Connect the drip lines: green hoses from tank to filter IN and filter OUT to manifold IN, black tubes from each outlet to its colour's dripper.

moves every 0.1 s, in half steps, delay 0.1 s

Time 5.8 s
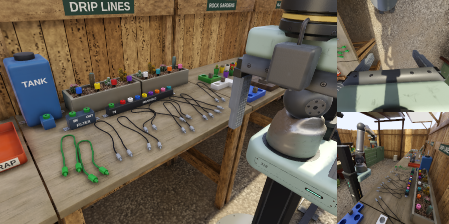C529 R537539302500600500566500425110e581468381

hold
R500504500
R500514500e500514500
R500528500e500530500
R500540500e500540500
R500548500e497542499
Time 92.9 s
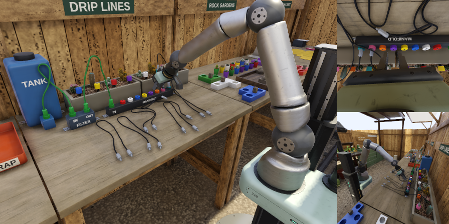C529 R490600497460578549428507431026e573509418

R548514456464500454500
R548518456459498455500
R546518454458496456500
R548518456455496460500
R548518456455498462500
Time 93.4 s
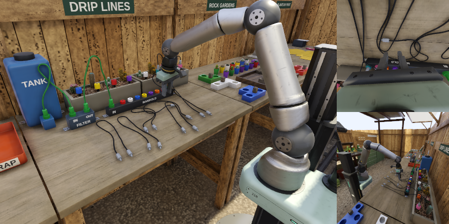C529 R502604485497598518433511427026e571512423

R546518457454498465500
R546518457456498469500e483532544
R544518460469500477500
R538514466480500487500
R522508479
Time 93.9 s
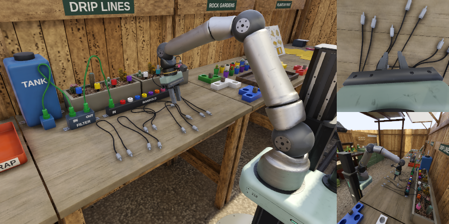C529 R515608473526595481437502423026e567519433

R506502494496502498500
hold
R500500500
R503502498
R513508491497502495500
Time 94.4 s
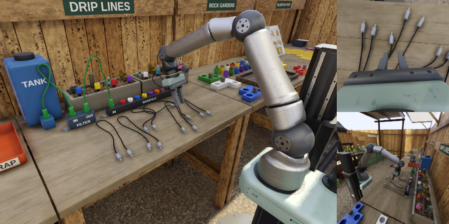C529 R518609470528593476436500423026e567519433

R527514483491506489500
R535518477483512480500
R537520476476514473500
R531528478478514476500
R526532481482510483500
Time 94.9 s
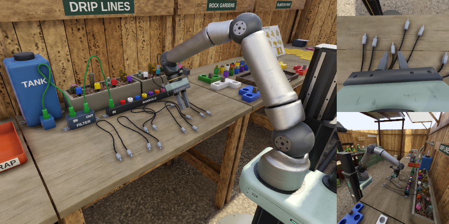C529 R525613465539584463430500428026e565522437

R517532489489506490500
R506530498
R504518502
R505508504
R505504504
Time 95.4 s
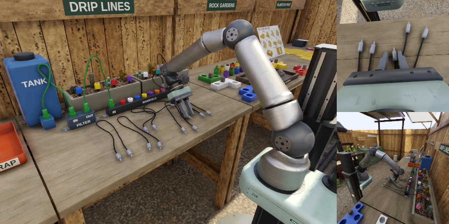C529 R529621463543577453427500432026e563527441

R501506502500500500474
R500506500
hold
hold
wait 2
R495478503503500501500e510492496
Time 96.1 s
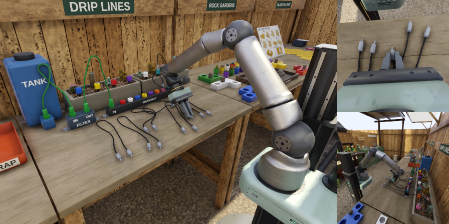C529 R529622463543577453427500432012e562528442

R485452507505500504500
R461434520513498513500
R434428535521498522500
R421430543531498530500
R417434545538498537500
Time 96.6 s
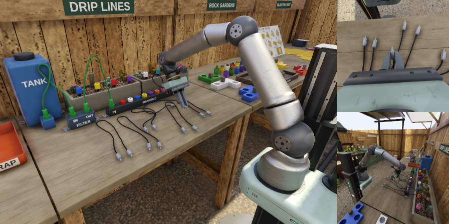C529 R521609468536585462427500431012e564523438

R415436545540498541500
R413436546541498542500
R411438547541498542500e520474468
R414438548543498541500e521478473
R413438550544498543500
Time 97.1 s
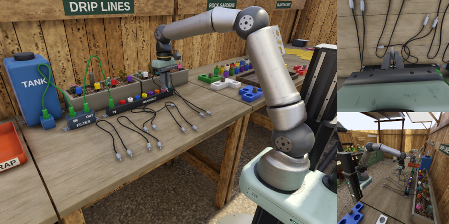C529 R497591480501600497429499430012e568516428

R412440549542498544500
R410450555541498542500
R409466562543498541500
R410488571542498540500
R414506576539498539500
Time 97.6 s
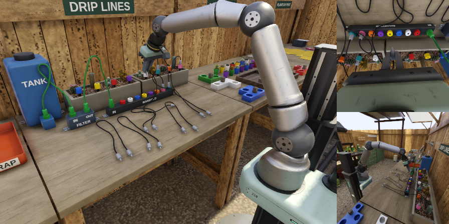C529 R473576495463586535431499428012e568513423

R420524575529498531500
R428532565520498520500
R447532548511500510500
R470526531505500504500
R487514513
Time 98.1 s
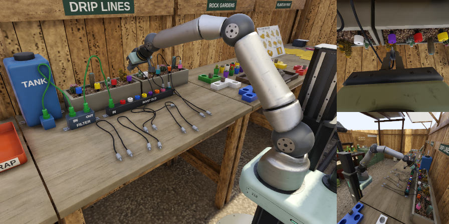C529 R453581513445565552432500427012e557523430

hold
R500502500
hold
R501504502
R500508500498500501500
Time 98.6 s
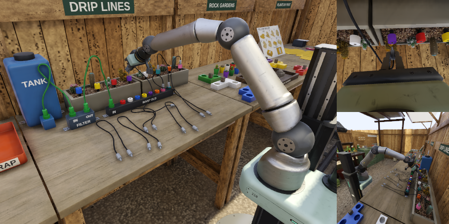C529 R451583515444564552432500427012e555525431

R500514500498500504500
R502516499
R502518499498500501500
R499528498497500499500
R500540500496500498500
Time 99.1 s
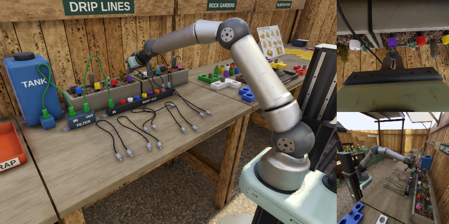C529 R451586515443564552432498427012e555525432

R502554499495500492500
R502558499494500490500
R502560499491500489500
hold
hold
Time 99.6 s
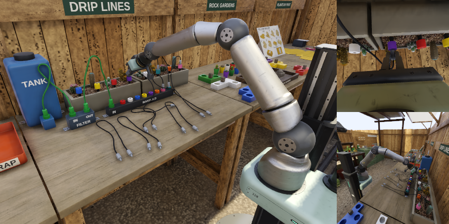C529 R451589514442563552432498426013e554526432

hold
R501524502493502493500
R499502503498502497500
R499498503
R499496503
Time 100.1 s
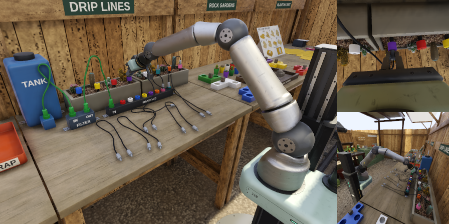C529 R451589514443564552432498427012e554526432

hold
hold
R499496503500500500514
hold
hold
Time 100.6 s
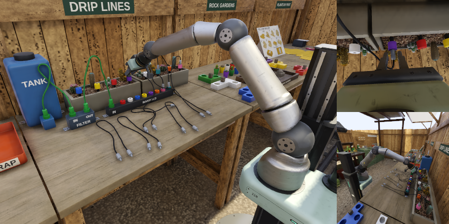C529 R451588515443564552432498427026e554526432

hold
R507494493
R520482480
R531472471501498497503e535466480
R538476466504494491500e537466476
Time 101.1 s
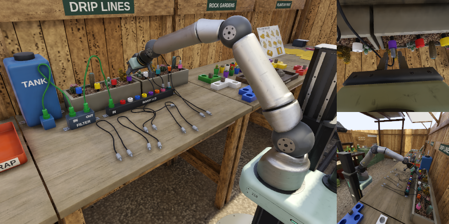C529 R454585512443564552432499427029e556523430

R543482463509488480500e532468472
R542484459514482470500e529470472
R545486462517476463500
R545490462516472461500
R546494461514466463500
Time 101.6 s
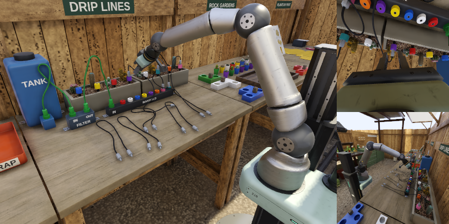C529 R466581501452571551448523418029e565515423

R547500463510460463500
R550504466504456465500
R550510471499454465500
R550518475496452464500
R551524479492450465500
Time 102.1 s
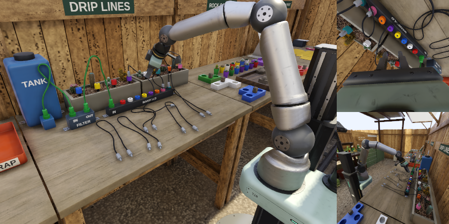C529 R480582492460584537494538408029e576510422

R551528484491450463500
R550534489490450461500
R546538494490452459500
R547540496493454459500
R546540497494454461500e488522534
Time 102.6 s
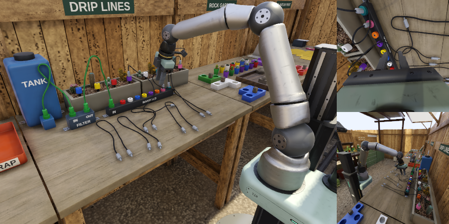C529 R493590489481597515548522415029e578513430

R546540497497456462500e488522529
R544544498500462467500
R540544496500470474500
R534544502501480483500
R524546504502490492500
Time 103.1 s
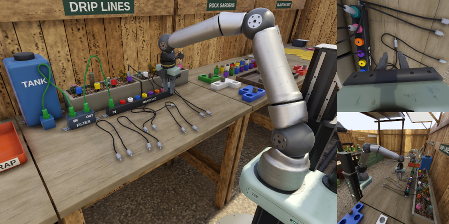C529 R505602488507599511579502438029e576518436

R513536501
R504518500
R500504500500500500500
hold
hold
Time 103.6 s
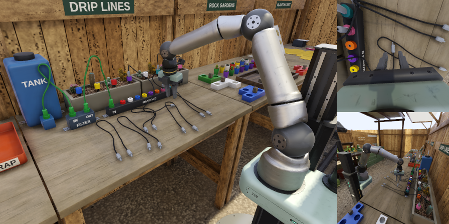C529 R508608488509599512580500441029e575519437

R502516503505500497500
R504534507509502492500
R506544506512502490500
R505546504515502490500
R501542502510500494500
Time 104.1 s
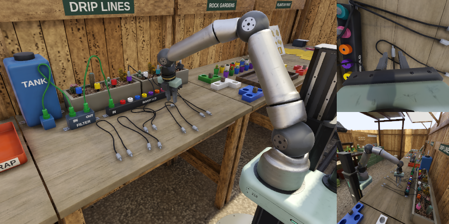C529 R509616489514597519580500440029e572520438

R498532501
R500518500
hold
R500500500
R500498500500500500471
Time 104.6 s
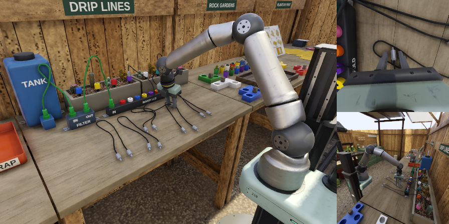C529 R509622490516596522580500440029e569522438

hold
R500500500
hold
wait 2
R500486500500502500500
R498470504499504503500
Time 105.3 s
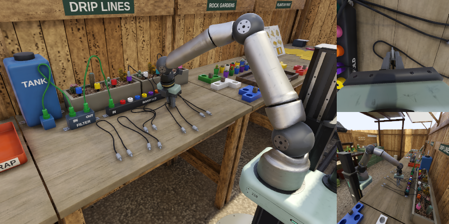C529 R509621490517596522580500440012e569522438

R493464507498512511500e520492502
R487468509494520520500
R483472511492528529500
R480474513490536537500
R477474517490538540500
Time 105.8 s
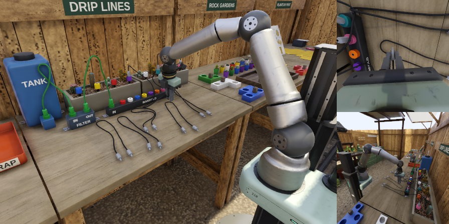C529 R505612492503599516566510426012e574520438

R477474517490538540500
R475478516490540540500
R475480516490540540500
R475480516490538540500
R475480516491538541500
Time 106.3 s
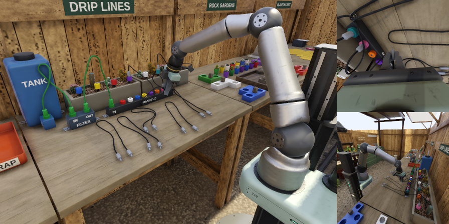C529 R499606496470595511528520406012e582517438

R473482517491540541500
R471484518490540540500
R471486518491538539500
R471488518491538539500
R469492518491538539500
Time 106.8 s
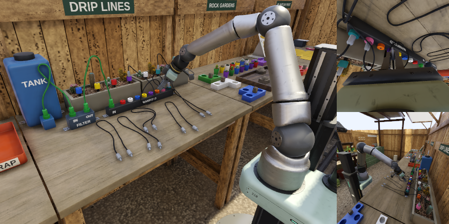C529 R491602501442579520484514402012e588516439

R469498518491534534500
R467502516493526526500
R467504516496518519500
R468508513
R475508513
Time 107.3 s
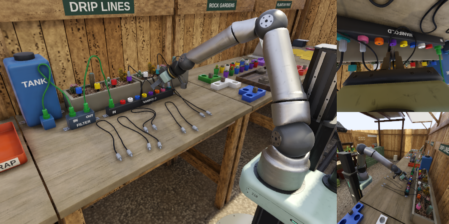C529 R482602506431565532458500409012e589519443

R484506505
hold
hold
R500500500
R500500500500502500500
R500500500499506498500
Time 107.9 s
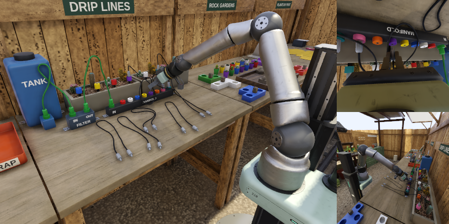C529 R479603507430564532458500409012e586521445

R500500500497510495500
R500502500494520490500
R500500500491526487500
R499496498494522487500
R501494502496516490500
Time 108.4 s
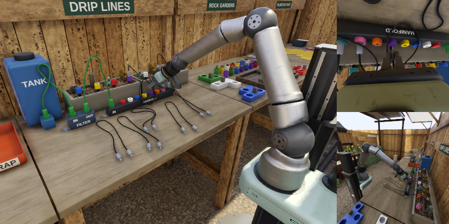C529 R479603507440570537446499416012e575517435

hold
R500500500
R500502500500502500500
hold
hold
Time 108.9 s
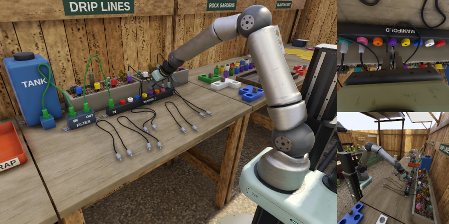C529 R479602507446573541440500420012e569516429

R501500502
hold
R500502500
R501508502
R501512502
R500514500
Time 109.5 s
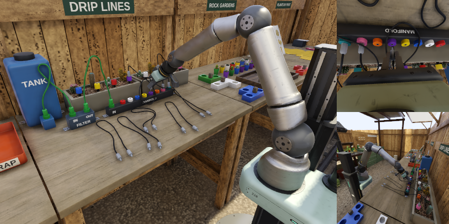C529 R479603507446573541440500420012e569516429

R500514500
R500516500
R500514500
hold
hold
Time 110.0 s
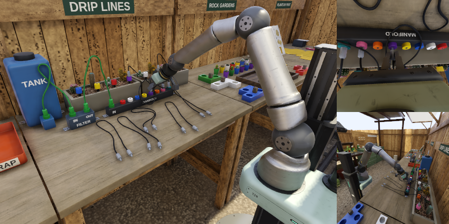C529 R479606507445573541440500420012e569517430

hold
R502520499497500495500
R502532499496500493500
R502540499493500493500
R503548498492500491500
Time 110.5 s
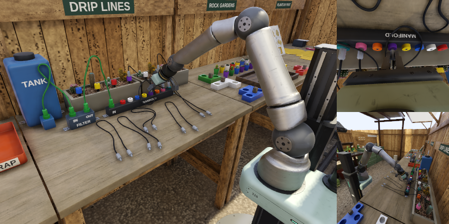C529 R479607507446573541440500420012e568517431

R503548498
hold
hold
R503518498496500498500
R502498499498500501500
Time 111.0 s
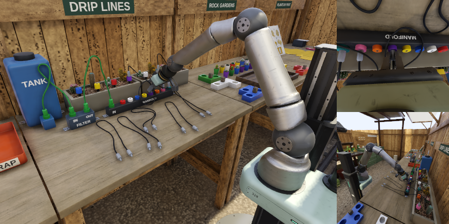C529 R479608507446574540440500420012e567518431

R502494499500500500500
hold
hold
R503494501501500502514
hold
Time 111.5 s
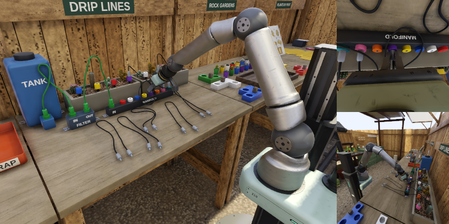C529 R479608507446574540440500420012e567518431

hold
hold
R501498497
R512484490
R526470481499500498500
